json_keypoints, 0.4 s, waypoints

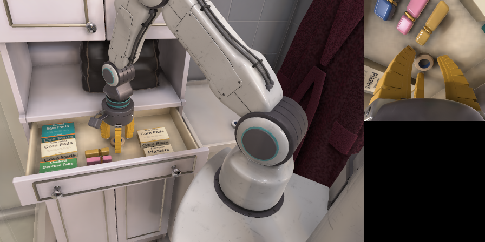R 465 -74 804, 6 -1 -100, 99 13 5, 57. Camera 64 442 1395, 29 -74 -61, -89 -44 11
{"arm": {"points": [457.9, -73.0, 923.6, 426.7, -79.2, 801.7, 502.8, -69.4, 805.9]}}

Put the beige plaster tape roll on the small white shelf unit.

{"arm": {"points": [457.6, -72.6, 919.6, 443.3, -76.6, 798.6, 486.1, -71.6, 801.1]}}
